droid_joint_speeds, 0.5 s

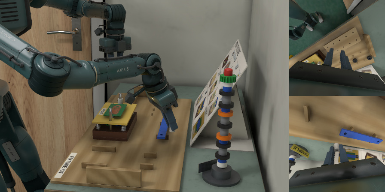R joints 59 12 -71 67 49 -67 22, 590 -17 79, 33 19 -92, -50 87 -1, 16. L joints 42 69 -52 124 73 -92 4, 356 298 156, 0 0 -100, 71 70 0, 23. Torso joints 449. Base. Camera 668 -1205 557, -13 94 -31, 99 14 1

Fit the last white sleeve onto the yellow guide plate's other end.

[-0.09, 0.31, -0.01, 0.99, -0.04, -0.38, 0.28, 0.91, 0.00, 0.00, 0.00, 0.00, 0.00, 0.00, 0.00, 0.79, 0.000, 0.000, 0.000, 0.000]
